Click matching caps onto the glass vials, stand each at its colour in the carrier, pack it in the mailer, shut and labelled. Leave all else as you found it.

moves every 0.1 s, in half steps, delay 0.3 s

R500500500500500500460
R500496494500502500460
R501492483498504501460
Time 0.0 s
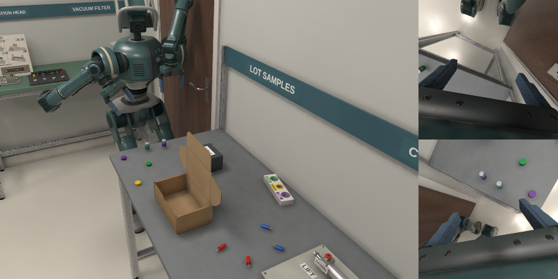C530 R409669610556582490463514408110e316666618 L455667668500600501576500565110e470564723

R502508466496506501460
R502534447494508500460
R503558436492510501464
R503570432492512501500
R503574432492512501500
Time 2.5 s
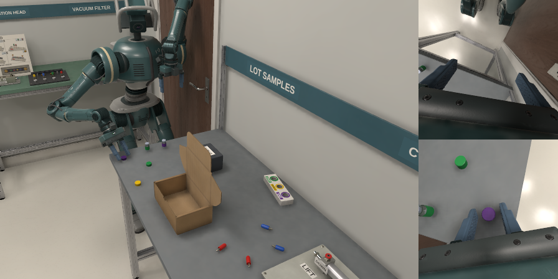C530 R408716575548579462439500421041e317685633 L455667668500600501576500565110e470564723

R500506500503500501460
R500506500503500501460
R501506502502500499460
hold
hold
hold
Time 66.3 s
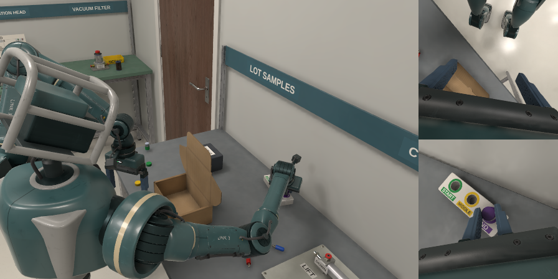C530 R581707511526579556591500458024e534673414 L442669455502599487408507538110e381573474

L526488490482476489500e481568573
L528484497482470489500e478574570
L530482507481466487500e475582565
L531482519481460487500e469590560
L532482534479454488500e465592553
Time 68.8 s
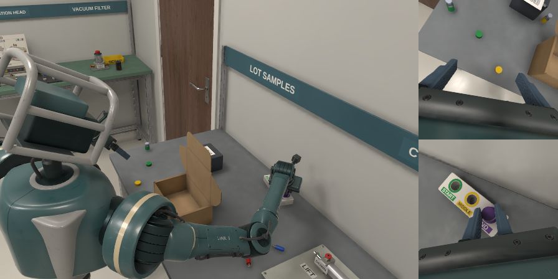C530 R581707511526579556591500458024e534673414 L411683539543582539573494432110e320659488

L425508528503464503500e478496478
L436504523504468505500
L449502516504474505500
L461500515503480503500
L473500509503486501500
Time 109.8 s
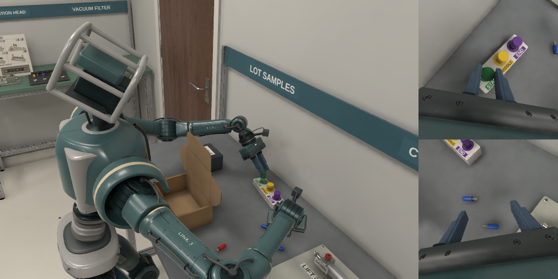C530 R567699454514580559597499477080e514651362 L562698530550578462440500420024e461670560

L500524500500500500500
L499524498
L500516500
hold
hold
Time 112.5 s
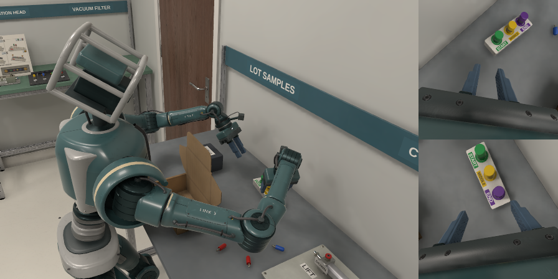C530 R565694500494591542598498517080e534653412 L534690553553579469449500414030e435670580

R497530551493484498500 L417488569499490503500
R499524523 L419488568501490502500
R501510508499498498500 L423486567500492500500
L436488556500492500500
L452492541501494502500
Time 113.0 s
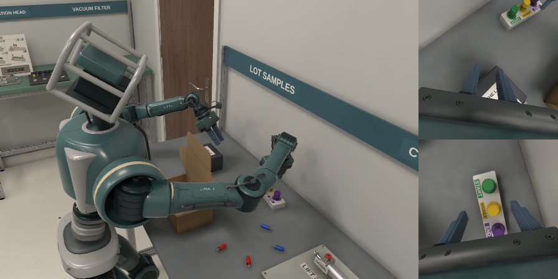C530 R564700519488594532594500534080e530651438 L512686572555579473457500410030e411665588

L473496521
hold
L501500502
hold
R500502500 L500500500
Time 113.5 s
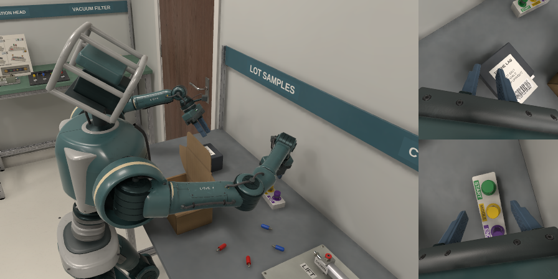C530 R564700519489594532594500534080e530651438 L502684581555580476461499408030e399660590

R501518496
R503540491499502503500
R503552491
R501552496
R502548499
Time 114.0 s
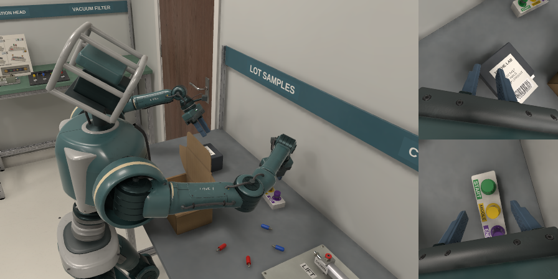C530 R565704518488594532594500533080e530653437 L502684581555580476461499408030e399660590

R500544500
R500528500
R500512500
hold
R500500500500500500469
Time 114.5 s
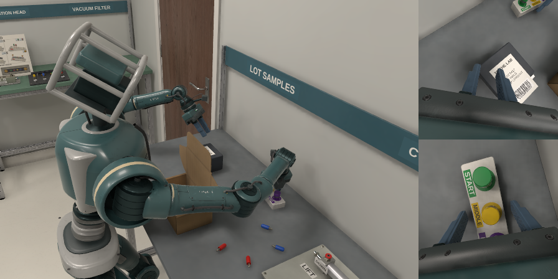C530 R565716517488594532594501533080e528658439 L502684581555580476461499408030e399660590

hold
hold
hold
hold
hold
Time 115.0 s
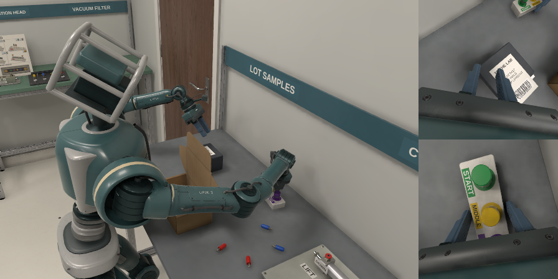C530 R565716517488594532594501533056e528658439 L502684581555580476461499408030e399660590

hold
R500498500500500500494
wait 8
R500478500
R498454501
R491428505
R483414507500498500500
R472406511
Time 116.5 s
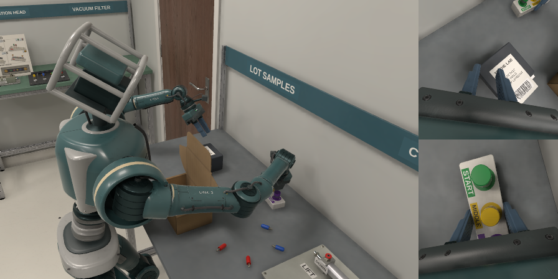C530 R565713517488594532594501533054e529656438 L502684581555580476461499408030e399660590

R463404516500498500500
R458406520500498500500
R454408521500498500500
R450408522500498500500
R450408522
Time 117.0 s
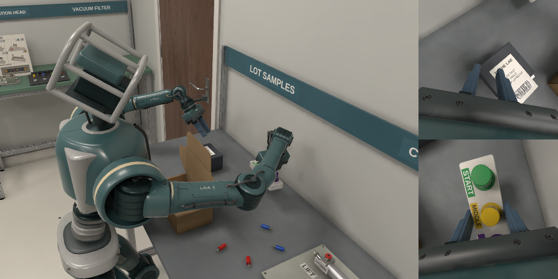C530 R558690520488594532594500534054e531646437 L502684581555580476461499408030e399660590

R450410522500496500500
R453410523
R451410524
R450410522500498500500
R450410522
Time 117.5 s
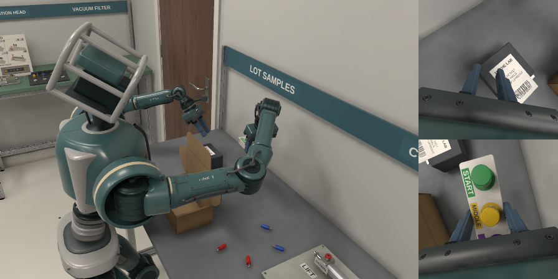C530 R546666526487594531593500537054e530634442 L502684581555580476461499408030e399660590

R450410522500498500500
R452412522500496500500
R454416521
R464432518
R475452512
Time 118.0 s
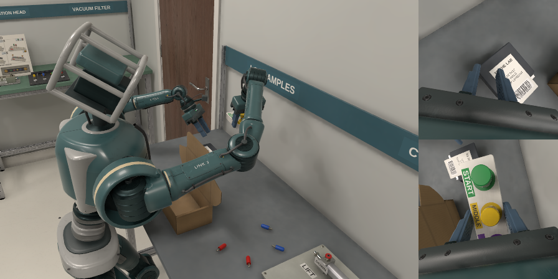C530 R532642533487594531592500538054e524620450 L502684581555580476461499408030e399660590

R487474506
hold
hold
hold
R500500500500498500500
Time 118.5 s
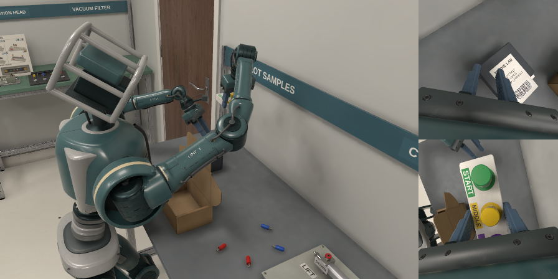C530 R525629536486594531592500539054e519613455 L502684581555580476461499408030e399660590

hold
R500498500 B494499500
B483497500
B470495500
B459494500
B450492500
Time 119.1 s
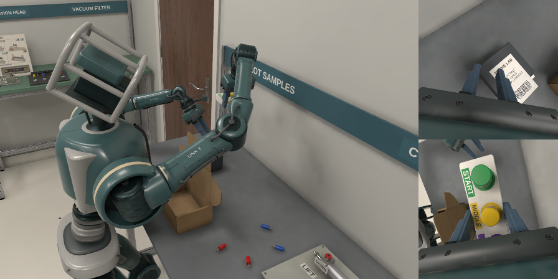C530 R525629536486594530592501540054e516613453 L501685580555580476461499408030e397660588

B443491500
B438490500
B435490500
B435490500
B438490500
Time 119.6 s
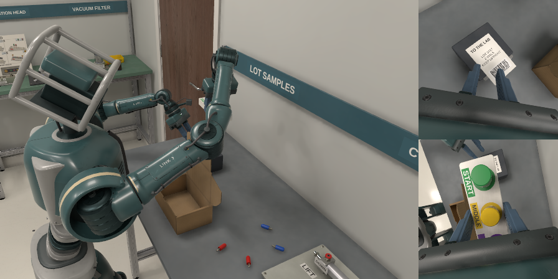C530 R504629521486594531592501540054e494613437 L480685565555580476461499408030e375660572

B444491500
R502500499 B451492500
B460494500
B470495500
B482497500
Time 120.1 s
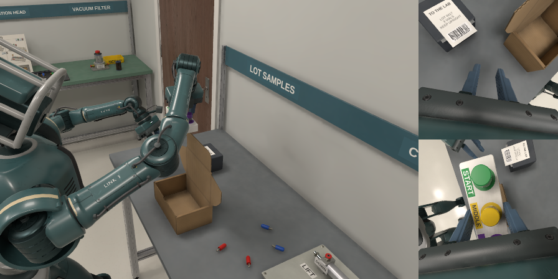C530 R477629501486594531592500540054e468613418 L453684545555580476461500408030e349660553

hold
hold
R505528503 B500500500
R506556498
R507582496500498500500
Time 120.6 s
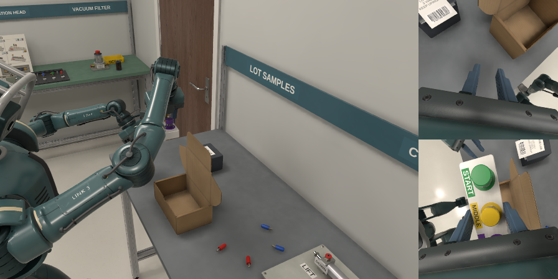C530 R467629494486594531592500540054e461613413 L444684539555580476461500408030e341660548

R510598499
R513610500501496502500
R511608496503494501500
R511606494
R513606494500496500500
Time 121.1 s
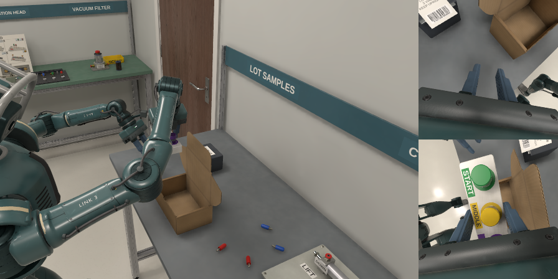C530 R470648494486594530591501541054e468627408 L444685539555580476461499408030e341660548

R516606497500496500500
R521600500500496500500
R525574505500496500500
R528546508
R517520507
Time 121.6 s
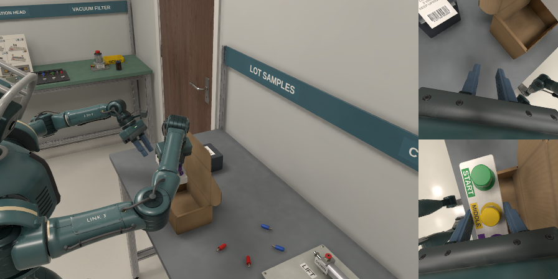C530 R473678493484594531589501545054e470643404 L444684539555580476461499408030e341660548

hold
R500498500
hold
R502502499
R504518494
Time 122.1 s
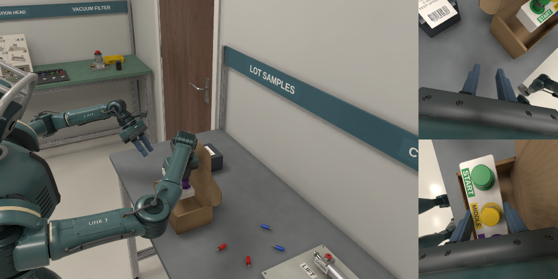C530 R477687494484594530589500546054e469645405 L444684539555580476461499408030e341660548

R510538491
R510552491
R508558493
R503562497
R502562499501500497500
R500560500
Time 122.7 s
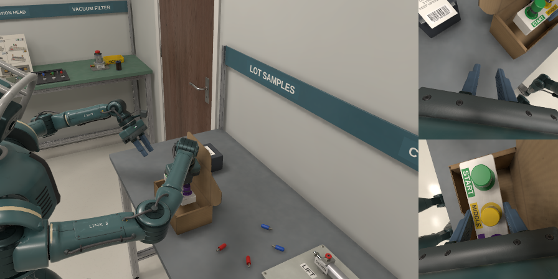C530 R479696493484594530589501546054e469651404 L444684539555580476461499408030e341660548

R499552498
R500538500
R500526500
R500518500
R498516501
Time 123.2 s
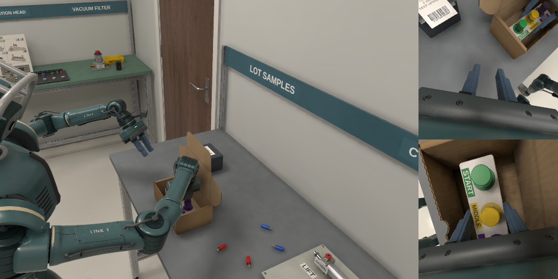C530 R480711492485594530589500546054e468658404 L444684539555580476461499408030e341660548

R498510501
hold
hold
R500498500
hold
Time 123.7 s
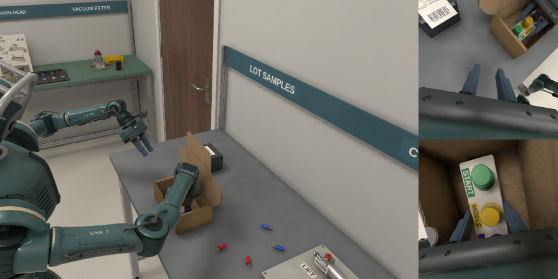C530 R480715492485594530589499546054e467659404 L444685539555580476461499408030e341660548

hold
hold
R500500500500500500511
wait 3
R500490500 L504490499501502502496
R500466500 L513468500504510505500
R499440498 L529452499509520508500
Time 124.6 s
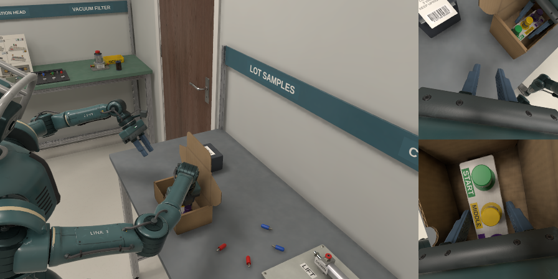C530 R480715492485594530589499546065e467659404 L444684539555580476461499408030e341660548

R499416496 L552446500512528511500
R499408496 L571448500514532512500
R496420493 L584452500515532514500
R495432483498498501461 L584458499518530517500
R497426465496498499500 L577462497521530519500
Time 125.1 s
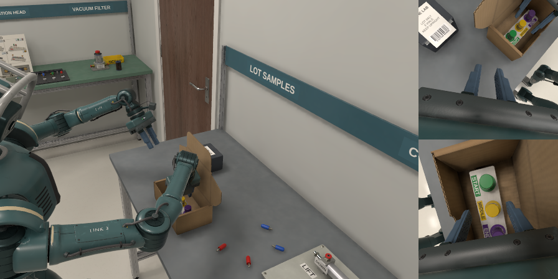C530 R479698492485594530589499546065e470651403 L454673539544586473444503417026e362658548

R508416447493500498500 L564468496523528518500
R522414436492502496500 L549480495521526519500
R538418435492504496500 L536492495521528519500
R549422438492506496500 L526506490518530517500
R564432444490506495500 L522514483515528514500
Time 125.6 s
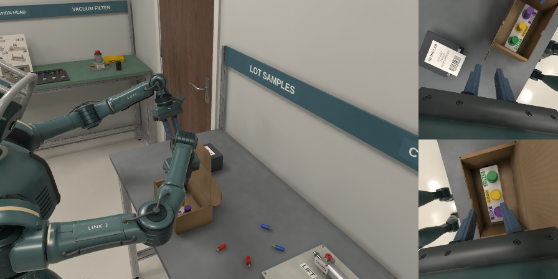C530 R481677481487595527589500546035e474641395 L473664538522595479423504436026e394642537

R581450451487502494500 L518518477512522511500
R595472461487500494500 L514518479509514508500
R603500473487496494500 L509510489505506503500
R591518488487494494500
R559526506489494493500
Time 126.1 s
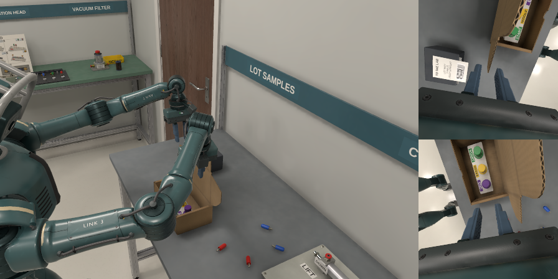C530 R499662467492598519590499543026e474630392 L478667534506599489411500455026e405636526

R526524517494496494500
R510514512
R503506503
hold
hold
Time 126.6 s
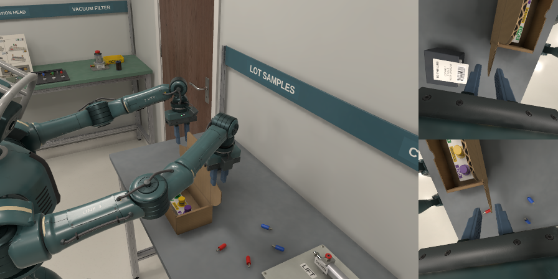C530 R513667467495599511588499547026e470628404 L479667533506599489410501456026e405636526

hold
hold
R501502502
hold
R501502502
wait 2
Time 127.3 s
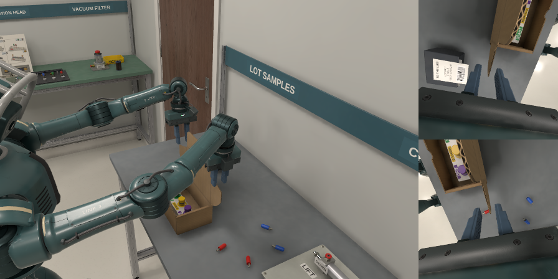C530 R513667467495599511588499547026e470628404 L479667533506599489410501456026e405636526

R499512498 L494516500500496500500
R499526498501500502500 L490532501500494500500
R501532497 L492538501499494503500
R500530500 L499534498
R498526501 L501522497500500500500
R499522503
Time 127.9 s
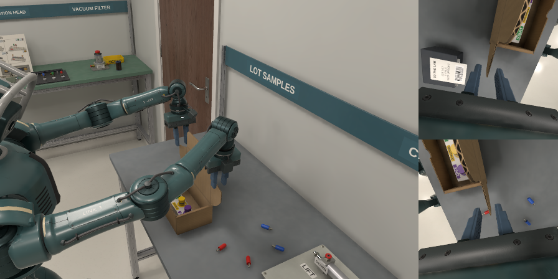C530 R513671467495599511588499547026e471630403 L477671533506599490412501453026e403640528

R499512503
hold
R500500500
R500500500500500500474 L500500500500500500474
hold
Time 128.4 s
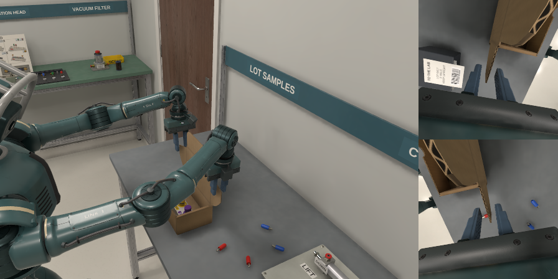C530 R513676467495599511588500547026e471633402 L477675533506599489412500453026e403641529

hold
hold
hold
hold
R500500500500502500500 L497500499500498500500
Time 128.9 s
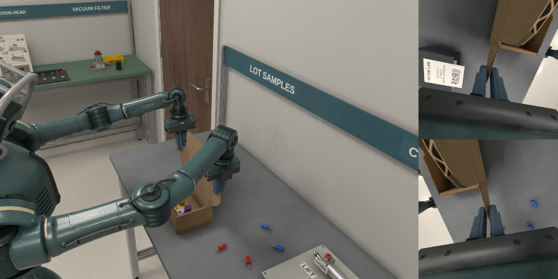C530 R513676467495599511588500547002e471633402 L477675533506599489412500453002e403641529

R497500499500510500500 L495500497500490500500
R492500496500518500500 L494500496500480500500
R488500495500528500500 L491500492500472500500
R486500496500534500500 L489500491500466500500
R484500497500538500500 L488500489498464501500
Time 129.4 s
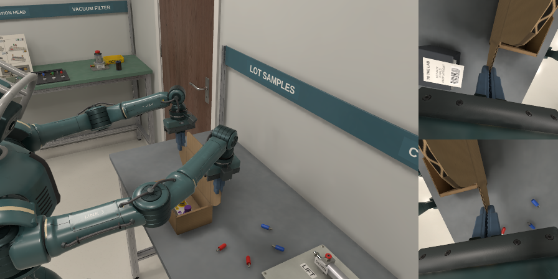C530 R512676467495599511591500543001e472633400 L477675533507599490414501449001e402642530

R484500497500538500500 L490500488498462501500
R484500497500538500500 L490500488498462501500
R485500499500538500500 L492498488500462500500
R484500501500538500500 L492498488500460500500e488498510
R484500501500538500500 L492500488498460501500
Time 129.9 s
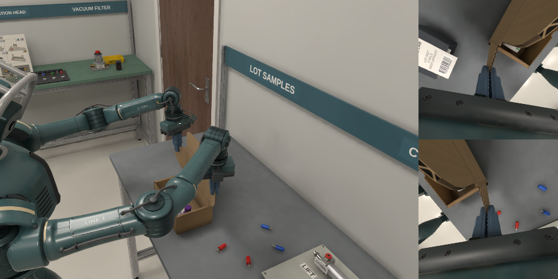C530 R509676466499599512599499512001e474634394 L474675530510599492435501424001e398646533

R484500503500540500500 L493500485498462501500
R486502502500540500500 L495500485499462503500
R486500502500538500500 L495498485501462502500
R485500505500538500500 L495498485500462500500e499498503
R485500507500538500500 L497500484500460500500e497486505
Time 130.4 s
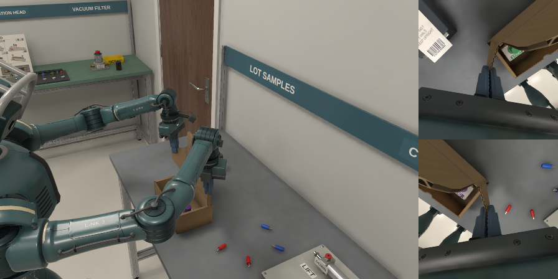C530 R504676466504599512597499476001e475634391 L472675527512599496465500406001e395646535

R485500507500538500500 L500500485498460501500
R488500508500538500500 L500498485498462501500
R488500508500540500500 L500498485500462500500
R488502508500540500500 L500500485500462500500
R488502508501538497500 L501500485501460497500e500494500
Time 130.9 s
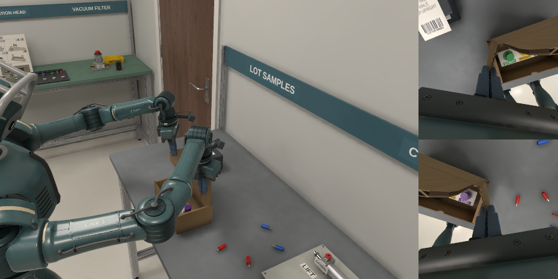C530 R500676468507599510583500445001e475634392 L471675523513599500500500400001e395645535

R485504507504538494500 L499502484502462493500e494490506
R483506505507536489500 L495504483505464488500
R480510502512532484500 L490508482507468481500
R479516498517528480500 L486512483509472476500
R479520492519520475500 L483516487512480471500
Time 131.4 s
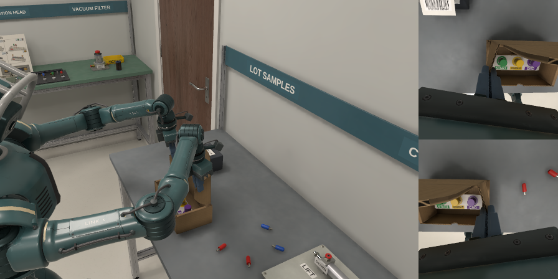C530 R497676471514599509560499420001e474634393 L471676518516599506533501406001e394645536

R478522490518512471500 L480520490515488468500
R479526488517506469500 L478524490515494468500
R481528485519504469500 L479526492517496467500
R483530487519502469500 L481528493517498467500
R484530488519502469500 L482528495517498467500
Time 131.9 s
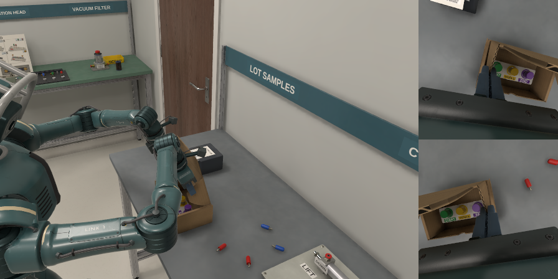C530 R491680470538590519545500411001e476638384 L467680514538590520549499413001e384651541

R486532490519502469500 L484530497517498469500
R488532489517500469500 L487530498517498469500
R491528490515500476500 L489526499513498475500
R494520494512500484500 L492518502509498482500
R497512497508502491500 L497510503505498490500
